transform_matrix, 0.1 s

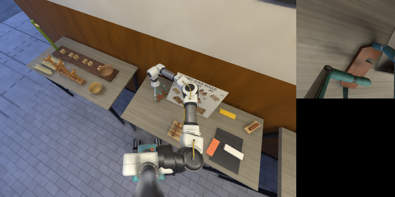R 607 -134 -1, -21 -21 -95, -68 -67 30, 131, tips 0 53 155, 71 40 200, -70 40 200. Base. Camera 82 -8 1019, 43 -2 -90, -5 -100 0
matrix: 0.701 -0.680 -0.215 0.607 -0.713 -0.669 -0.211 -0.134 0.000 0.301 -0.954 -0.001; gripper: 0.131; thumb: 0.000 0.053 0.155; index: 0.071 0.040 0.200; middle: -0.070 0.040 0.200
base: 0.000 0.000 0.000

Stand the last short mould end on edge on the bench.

matrix: 0.701 -0.711 -0.055 0.600 -0.713 -0.699 -0.056 -0.126 0.001 0.078 -0.997 0.020; gripper: 0.115; index: 0.062 0.039 0.202; middle: -0.062 0.039 0.202
